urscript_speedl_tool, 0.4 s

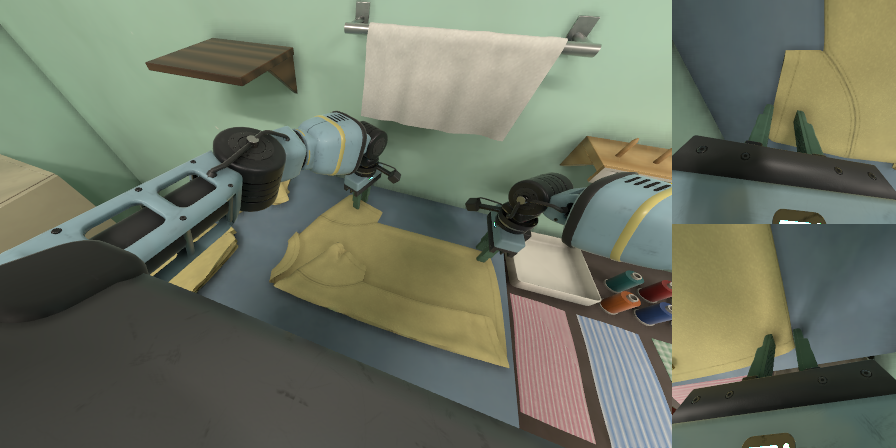R 382 502 306, 0 100 0, 34 0 94, 27. L 77 502 489, 0 100 0, -68 0 -73, 30. Base. Head 20 52. Camera 517, 0 78 62, 100 0 0

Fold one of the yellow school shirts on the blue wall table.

speedl(in_tool([0.001, -0.015, 0.001, 0.00, 0.01, 0.00]), a=5) # right
rq_move(227) # right
speedl(in_tool([0.000, 0.016, -0.008, 0.00, 0.01, 0.00]), a=5) # left
rq_move(224) # left
set_base([0.000, 0.000, 0.000])
set_head([0.00, 0.00])
